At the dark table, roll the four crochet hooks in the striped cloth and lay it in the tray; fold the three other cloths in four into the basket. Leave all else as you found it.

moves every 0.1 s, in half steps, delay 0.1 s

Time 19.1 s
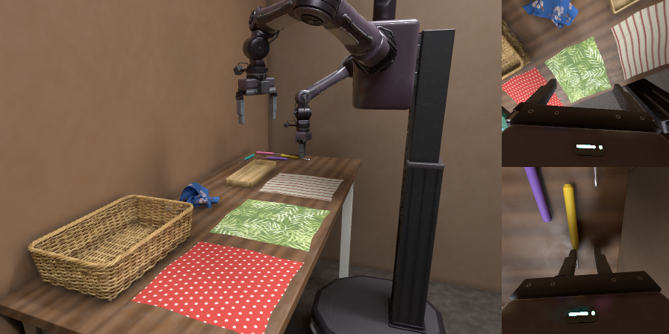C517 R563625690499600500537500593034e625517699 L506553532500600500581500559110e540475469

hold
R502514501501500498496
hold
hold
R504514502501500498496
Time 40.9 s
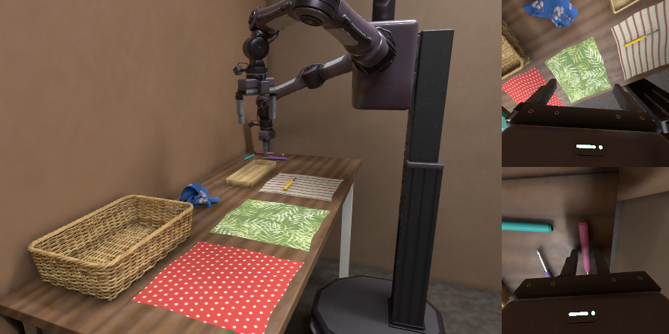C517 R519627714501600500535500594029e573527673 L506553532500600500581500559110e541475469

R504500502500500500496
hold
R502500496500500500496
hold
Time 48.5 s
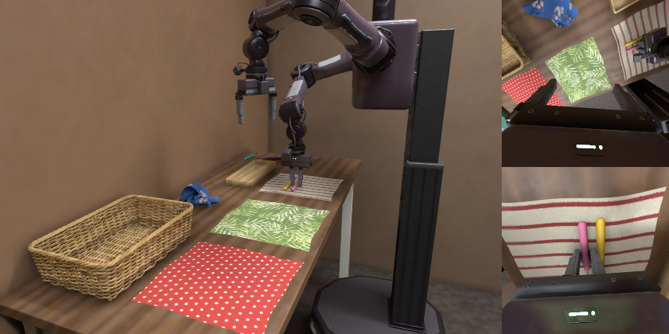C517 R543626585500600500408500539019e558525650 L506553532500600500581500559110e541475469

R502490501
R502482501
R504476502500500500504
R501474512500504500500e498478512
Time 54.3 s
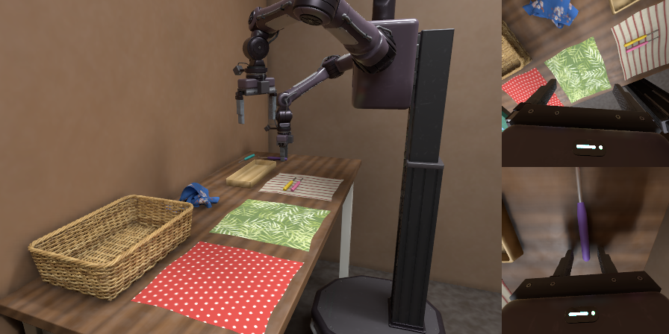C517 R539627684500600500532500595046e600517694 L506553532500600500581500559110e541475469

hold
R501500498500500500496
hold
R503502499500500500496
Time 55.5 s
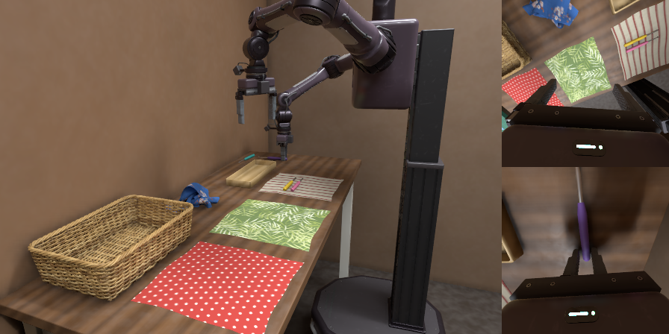C517 R539627684500600500532499595022e600517694 L506553532500600500581500559110e541475469

hold
R503502499499500502496
hold
R503500499500500500496
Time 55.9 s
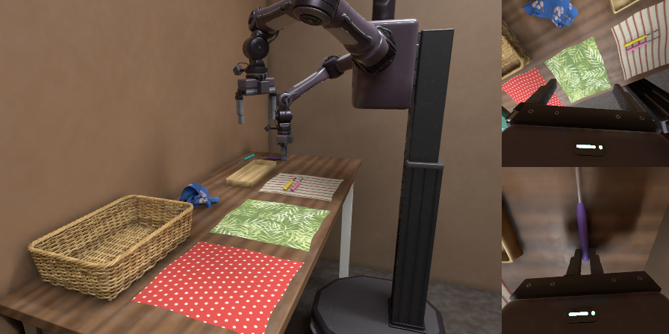C517 R539627684500600500533500595015e600517694 L506553532500600500581500559110e541475469

R501500498
R500500500500500500496
hold
hold
R501502498
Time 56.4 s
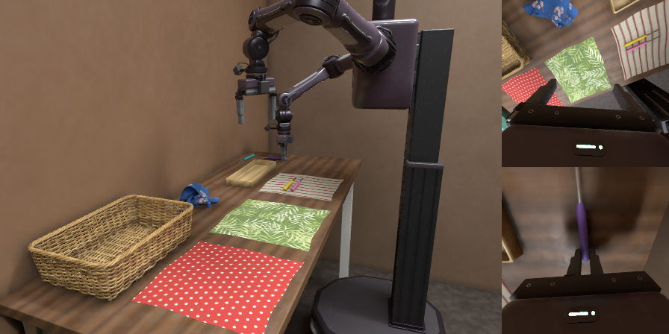C517 R539627684500600500532500595014e600517694 L506553532500600500581500559110e541475469

hold
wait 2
R503494499
R504486497
R506474497
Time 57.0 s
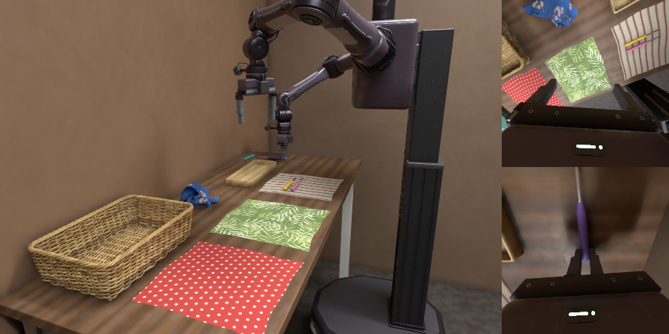C517 R539626684500600500533500595014e600517694 L506553532500600500581500559110e541475469

R507466495
R506460497
R507460495500498500500e508478506
R508464489500496500500
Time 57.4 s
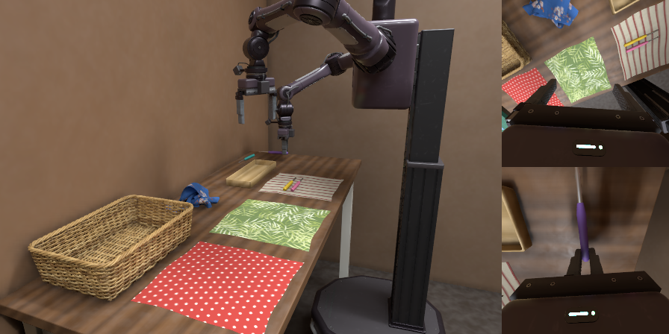C517 R540618683500600500532500595014e604514696 L506553532500600500581500559110e541475469

R507470481500492500500
R510480472500484500500
R512490459500476500500
R511496452500470500500
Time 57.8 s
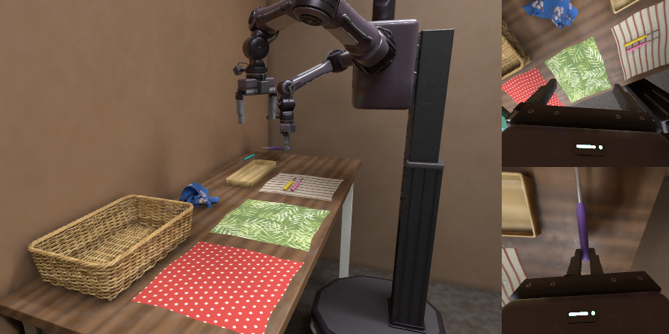C517 R542612678500600500523500597014e605511697 L506553532500600500581500559110e541475469

R512500447500468500500
R512502446500468500500
R513502448500468500500
R513500448498466499500
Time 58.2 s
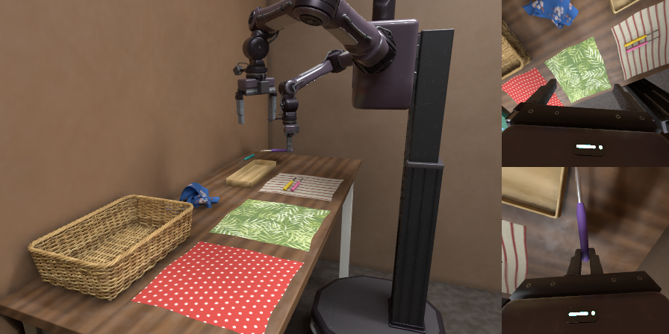C517 R544612666500600500499500600014e604511697 L506553532500600500581500559110e541475469

R512500446498466499500
R512502446500468500500e475496492
R512502447500468500500
R512500447500468500500
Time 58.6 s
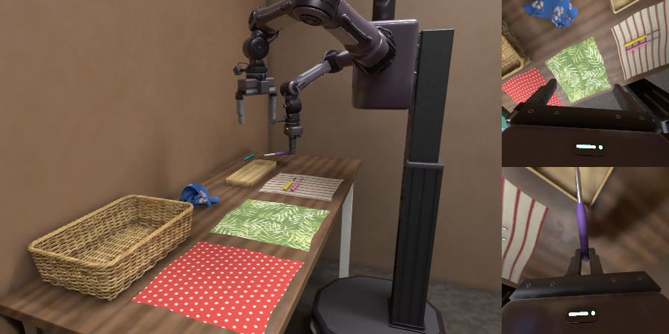C517 R547612655500600500474500596014e600511695 L506553532500600500581500559110e541475469

R513500448500468500500
R513502448500468500500
R512502447500468500500
R512500447499466502500
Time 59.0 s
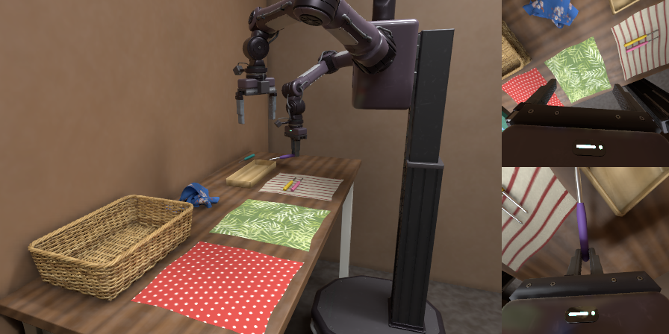C517 R549612643501600500450500587014e594512693 L506553532500600500581500559110e541475469

R512500447499466502500
R512502447500468500500
R512502447500468500500
R511506449500468500500e463502476
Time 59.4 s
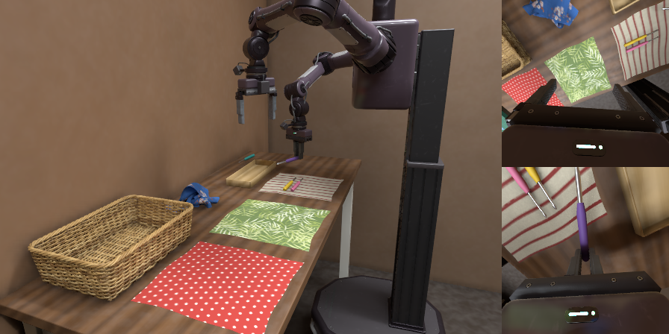C517 R551612630500600500428500569014e586513688 L506553532500600500581500559110e541475469

R508512450500470500500e458502469
R501518451500472500500e460512468
R495522453500474500500e462520465
R496526455500476500500e466518466
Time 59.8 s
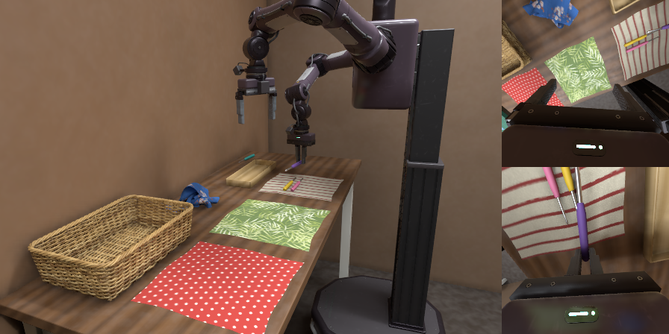C517 R552615619500600500414500552014e577516681 L506553532500600500581500559110e540475469

R496524460499478502500e471514469
R498518470499484502500
R499512479500490500500
R501506489500494500500
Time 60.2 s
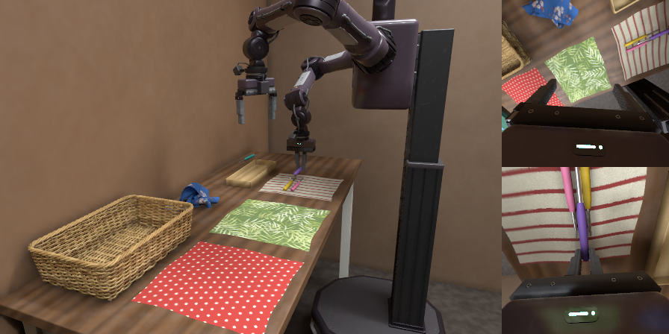C517 R551619612500600500409500541014e572518676 L506553532500600500581500559110e540475469

R501504498
hold
hold
hold
hold
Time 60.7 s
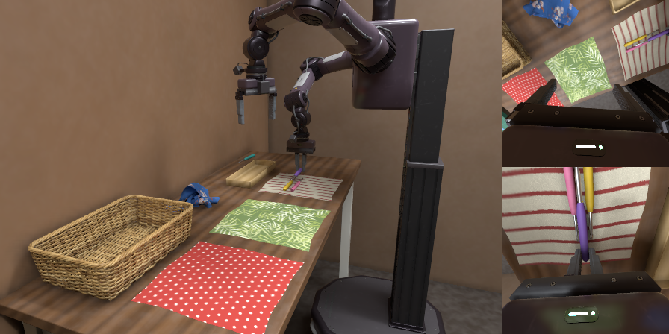C517 R551619612500600500408500539014e571519675 L506553532500600500581500559110e541475469

R502502501
R502506501
R502512501
R501516498
R501518498
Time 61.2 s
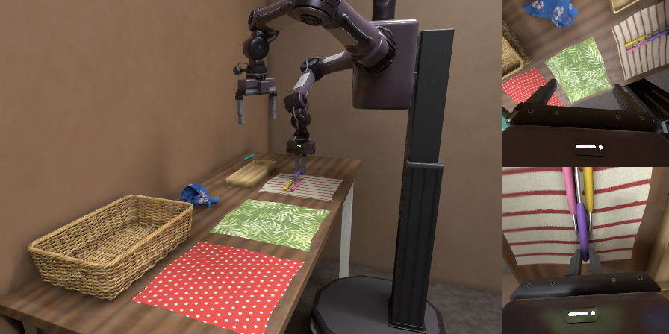C517 R551621612500600500408500539014e571519675 L506553532500600500581500559110e541475469

R502520501
R504520502
R502518501
R502512501
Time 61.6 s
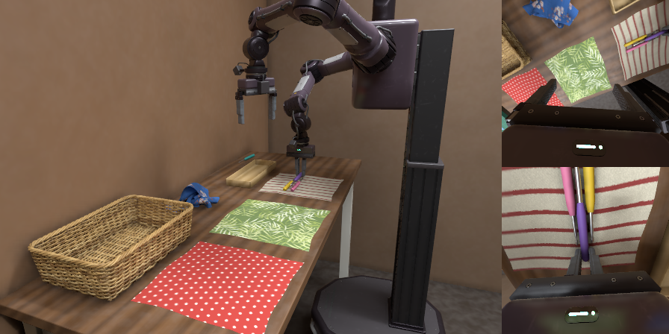C517 R551625612500600500408500539014e571522674 L506553532500600500581500559110e541475469

R502508501
hold
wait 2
R501502498500500500510
R501502498500500500506
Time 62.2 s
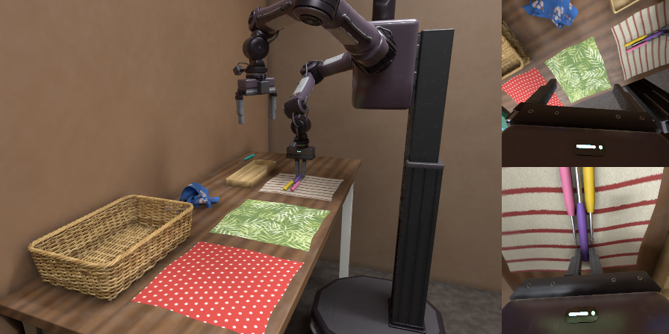C517 R551626612500600500408500539014e572523674 L506553532500600500581500559110e541475469

hold
R502500501
hold
hold
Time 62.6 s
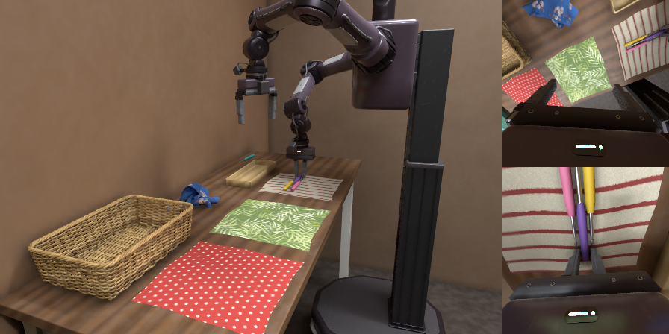C517 R550626612500600500408500539020e571523673 L506553532500600500581500559110e541475469

R502502501
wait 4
R502502501
hold
hold
R502496501
R502490501
R502482501
